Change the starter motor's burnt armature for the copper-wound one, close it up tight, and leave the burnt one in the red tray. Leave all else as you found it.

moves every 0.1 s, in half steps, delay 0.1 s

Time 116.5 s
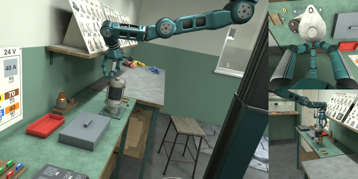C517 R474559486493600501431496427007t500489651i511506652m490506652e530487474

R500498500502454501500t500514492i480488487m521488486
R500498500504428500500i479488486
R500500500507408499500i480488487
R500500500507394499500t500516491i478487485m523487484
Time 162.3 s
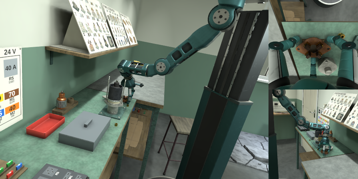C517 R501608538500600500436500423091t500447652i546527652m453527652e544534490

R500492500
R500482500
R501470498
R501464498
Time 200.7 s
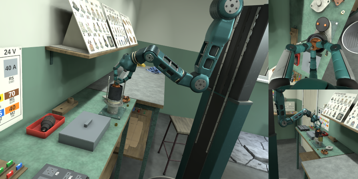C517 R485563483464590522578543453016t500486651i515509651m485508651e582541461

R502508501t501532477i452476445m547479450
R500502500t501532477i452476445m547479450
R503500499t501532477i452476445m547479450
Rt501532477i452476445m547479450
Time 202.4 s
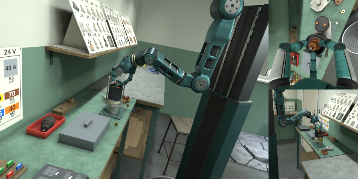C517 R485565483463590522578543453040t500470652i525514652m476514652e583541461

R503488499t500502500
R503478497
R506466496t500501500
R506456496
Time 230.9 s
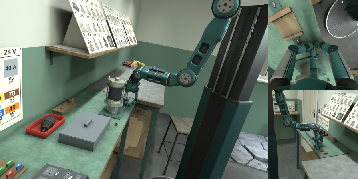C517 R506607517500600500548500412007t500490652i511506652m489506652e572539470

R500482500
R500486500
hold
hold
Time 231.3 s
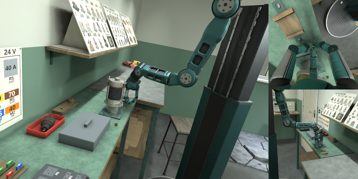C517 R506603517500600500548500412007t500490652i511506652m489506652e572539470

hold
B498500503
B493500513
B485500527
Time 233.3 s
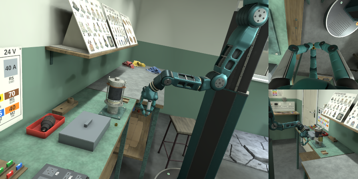C517 R532603484500600500588500453007t500490652i511506652m489506652e613539480

hold
hold
R493484501500498500500 B500500500
R480468502
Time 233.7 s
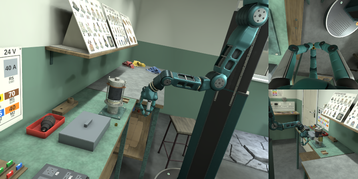C517 R531603484500600500588500453007t500490652i511506652m489506652e613539480

R462444503500494500500
R450424505500492500500
R445408507500490500500
R444404509500490500500
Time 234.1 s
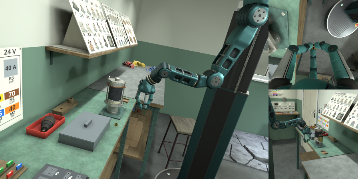C517 R524592484500600500590501456007t500490652i511506652m489506652e606537480

R446400509500490500500
R447400508500488500500
R446400503500486500500
R444404498500484500500
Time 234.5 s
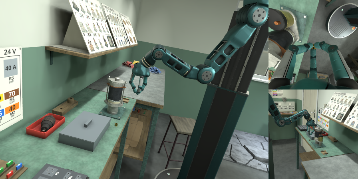C517 R511568486499600500594501465007t500490652i511506652m489506652e589530481

R440422487499482497500
R440446478499480497500
R449472476500482500500
R464492478499488502500
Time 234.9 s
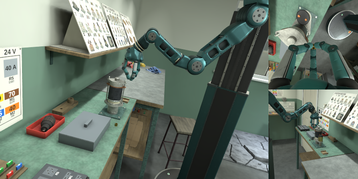C517 R500554484500600500597500476007t500490652i511506652m489506652e578523481

R482500486
R495498496500498500500
hold
hold
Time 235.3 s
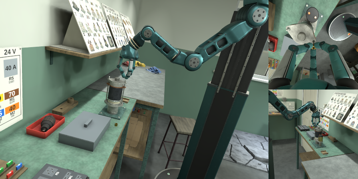C517 R495553481500600500598500482007t500490652i511506652m489506652e574519480

R501504503500500504500
R501506503
R501506503500500504500
R501504503500500504500
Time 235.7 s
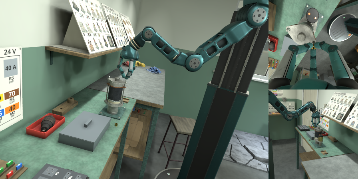C517 R495554481498600500598502482007t500490652i511506652m489506652e575521480

hold
R501500503501500503500
hold
R500500500
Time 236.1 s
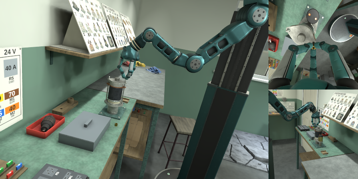C517 R495554482496600501598504482007t500490652i511506652m489506652e577522480

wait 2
R498502499501502498500
R498506499
R499508497
R501508498
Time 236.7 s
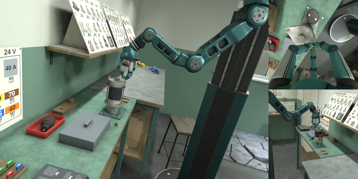C517 R495555482497600501598503481007t500490652i511506652m489506652e576521480

R502508501
R502508501
R502510501
hold
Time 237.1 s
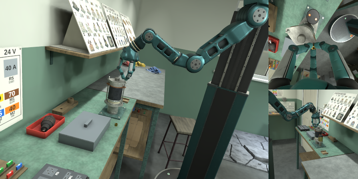C517 R495556482496600501598504481007t500490652i510506652m489506652e576521480

hold
R503508499
hold
R503508497
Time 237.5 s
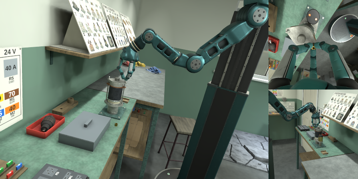C517 R495556482496600501598504481007t500490652i510506652m489506651e576521480

hold
R502506496
hold
hold
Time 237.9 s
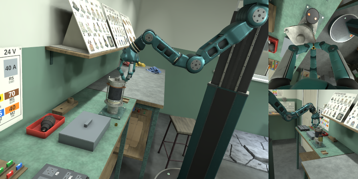C517 R495557481497600501598503481007t500490652i511506652m489506651e577522480

R500504500
R499510502498504499500
R499508502498530499500
R499502502497560501500
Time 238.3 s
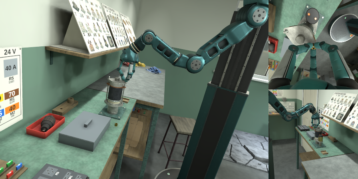C517 R495558482497600501598503480007t500490652i511506652m489506652e577522480

R500500500497586501500
R500500500497604501500
R498500499498612499500i480488486m519488487
R499500497498614499500m519488487
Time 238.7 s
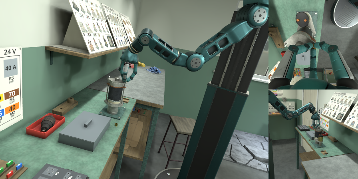C517 R495558482497600500563502423007t500490652i511506652m489506652e571516475

R499500497497614501500m519488487
R496500498497612501500m519488487
R496500498498600499500m518488487
R496500498498588499500m518488487
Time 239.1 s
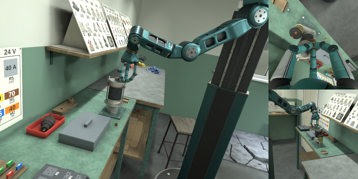C517 R496558482496600500496500400007t500490652i511506652m489506651e562506473

R496500498497572501500m518488487
R496498500497540501500m518488488
R496498500498514499500m518488488
Rm518488488
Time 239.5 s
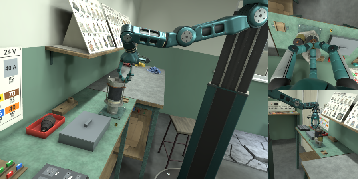C517 R496558482496600501449499414007t500489652i511506652m489506651e554492473

Rm518488488
Rm518488488
R496500500499498502500t500510495i487492492m512492493
R496500498499492502500t500502499i497498499m503498499
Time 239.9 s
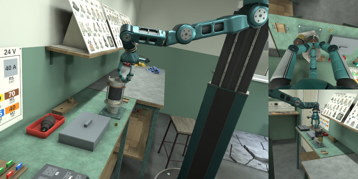C517 R496558482497600501447499415007t500489652i511506652m489506652e553490473

R498498499500488500500t500499500i501500500m499500500
R498498499500490500500t500499500m499501500
R498498499500486500500t500498499i501501499m499501499
R498498499500470500500t500498499i501501499m498501499
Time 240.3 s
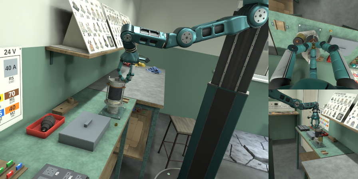C517 R495558482497600501455499411012t500486652i513508652m488507652e555494473

R501498498500448500500t500494499i504503499m495503500
R501498498502418501500t500493500i505503500m496502501
R501500498503396499500t500495501m497502501
R502500501504388500500i502501501
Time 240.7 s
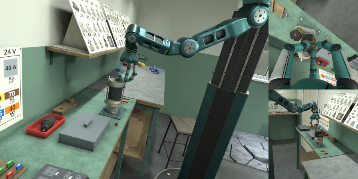C517 R495557481496600500499500400022t500480652i517510652m484509652e561504472

R502500501504388500500
R504502502504388500500
R502502501504388500500
R501504503504388500500
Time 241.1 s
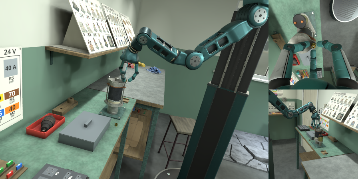C517 R496558481497600501580502440024t500479652i518510652m483510652e574519476

R499506502502402501500
R499504502501442503500
hold
hold
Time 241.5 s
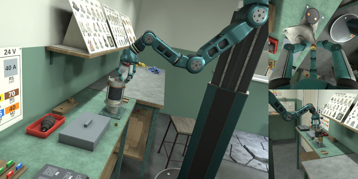C517 R495558482496600501598504482024t500479652i518510652m483510652e577522480

hold
hold
hold
R503500499499500497500
R503500499
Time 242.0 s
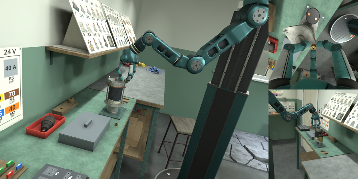C517 R495558481496600501598504482024t500479652i518510652m483510652e577522480

R500500500500500500500
R500500500
hold
Rt500504500i497498500m503498500
Rt500505500i496498500m504498500
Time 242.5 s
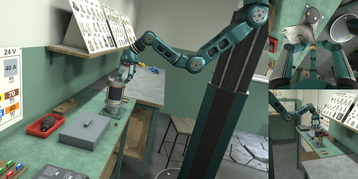C517 R496558481497600500598503482023t500480653i518510652m483510652e577522480

Rt500505500i496497500
Rt500505500i495497500m504498500
Rt500505500i496497500m504498500
Rt500505500i495497500m504498500
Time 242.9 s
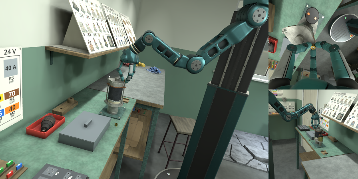C517 R496558481497600500598503482013t500486653i513507653m487507652e577522480

Rt500500499i499500500m502499500
Rt500507496i491495495m509495495
Rt500516491i480489486m519489487
Rt500524486i472484478m527484478
R500500500500508500500
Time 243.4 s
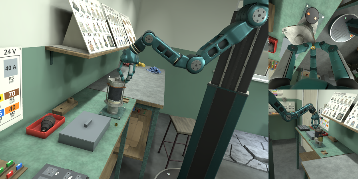C517 R496558481497600500598503482008t500487652i511506652m490506652e577522480

R500498500500536500500
R502498501498566499500m526485480
R502498501497592501500
R501498498497606501500
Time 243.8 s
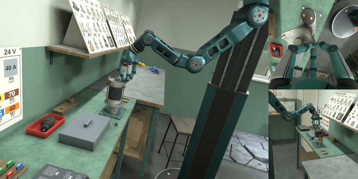C517 R496559481497600500587502450007t500488652i510506652m490506651e575520477

R501498498497612501500
R500498500496612500500
R500498500496612500500
R501498498497610501500
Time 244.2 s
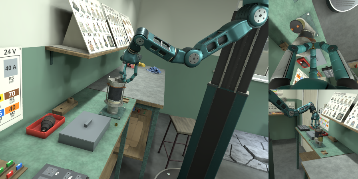C517 R496559481497600500532501405007t500488652i510506652m490506651e568513473

R501498498498602499500
R500498500496592498500
R500498500497564501500
R502496501
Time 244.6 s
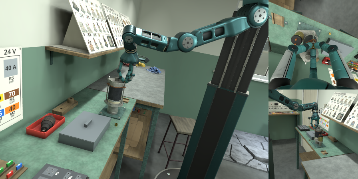C517 R496559481497600500459499409007t500488652i510506652m490506651e556495473

R502496501500506500500
hold
hold
hold
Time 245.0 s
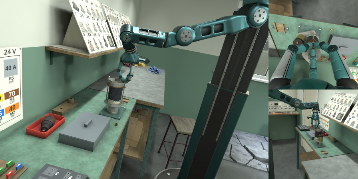C517 R496559481497600501447499415007t500488652i510506652m490506651e554491473

hold
R502498501500494500500t500515492i482489488m518489488
R502496501500488500500t500504499i495497498m505497498
R503496499500490500500t500499500i501500500m499500500
R501494498500490500500t500499500i501501500m499501500
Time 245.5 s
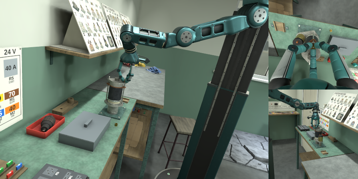C517 R496558481497600500452499412009t500487653i511506652m489506652e555494473

R500494500500474500500t500498499i501501499m499501499
R500496500502452501500t500498499i502501499m499501499
R501500498502424501500t500494499i505503499m495503499
R501500498503402499500t500495500i505503500m495503500
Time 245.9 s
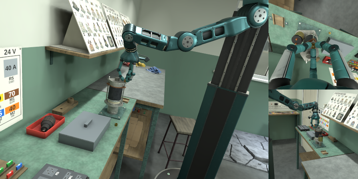C517 R496557482497600500469499405013t500485652i513507652m487507652e558499473

R502500501504390500500
R502500501504386500500m498501501
R502500501504386500500t500499501
R502500501504388502500
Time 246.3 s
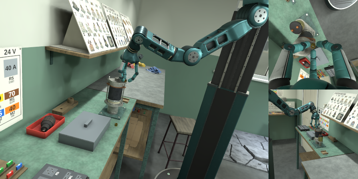C517 R496557481497600500545501411023t500481652i517510652m483510652e569514474

R502504501504388502500
R501508503503396499500
R499506502502434501500
R499502502499476502500
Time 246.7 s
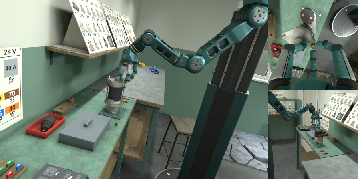C517 R496558481497600501597503477024t500480653i518510652m482510652e577522480

R500500500500496500500
hold
Rt500503500i499499501m502499500
Rt500506500i497498501m504498500
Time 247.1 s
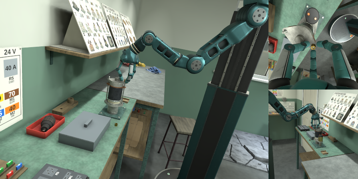C517 R496558481497600501598503482024t500480653i518510652m482510652e577522480

Rm504498500
Rt500506500i495497500m504498500
Rt500506500i495497500m504497500
Rt500501500i495497500m504497500
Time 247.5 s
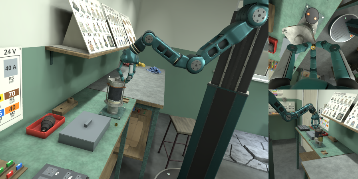C517 R496558481497600501598503482014t500486653i514508653m486508653e577522480

Ri495497500m505497500
Rt500507496i493496495m507496496
Rt500517491i483490488m516491489
Rt500520489i480488485m520488485
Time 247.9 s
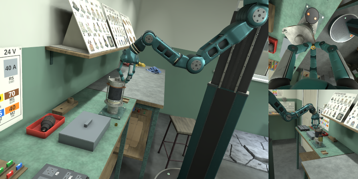C517 R496558481497600501598503481010t500486653i511507654m489507653e577522480

R500500500500504500500t500519490
R500498500497530501500m519489487
R503498499497560501500
R503498499498586499500
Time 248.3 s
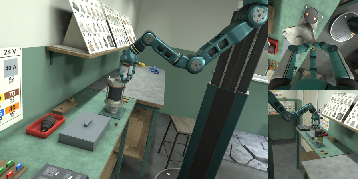C517 R496559481497600500594503467007t500488652i510506652m489506652e577522478

R501498498498604499500t500519490i480488486m520488486
R501498498497612501500t500521488i478486484m522486483
R501498498497614501500t500523486i475485481m525485480
R501498498496612500500t500524485i474484480m526484479
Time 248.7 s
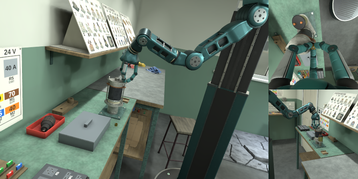C517 R496559481497600500555502416007t500488652i510506652m490506652e571516474

R501498498496612498500i474484480m526484480
R500498500498604499500i474484480m526484480
R500498500498596499500
R500496500498572499500
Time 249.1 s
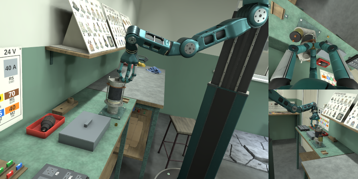C517 R496559481496600500478499403007t500489652i510506652m490506652e559502472

R500496500498536499500
Rt500521488i477485483m523485482
Rt500517491i482488488m518488487
Ri482488488m518488487
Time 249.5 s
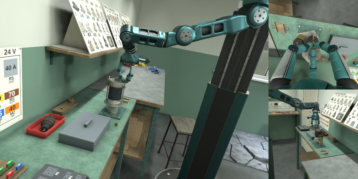C517 R496559481497600501447499415007t500489652i510506652m490506652e553491473

Ri482488488m518488487
Ri482488488m518488487
R500494500i482488488m518487487
R498494499i482488487m518487487
Rt500518490i480487486m520487486
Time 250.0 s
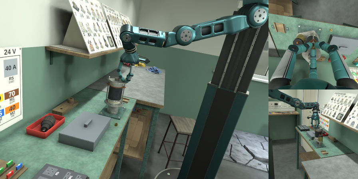C517 R496559481497600500448499415007t500488652i510506652m489506652e553491473

Rt500521488i478485483m522485483
Rt500523487i475484481m524484481
Rt500519489i479486484m521486484
R500494500500494500500t500507496i491494495m509494495
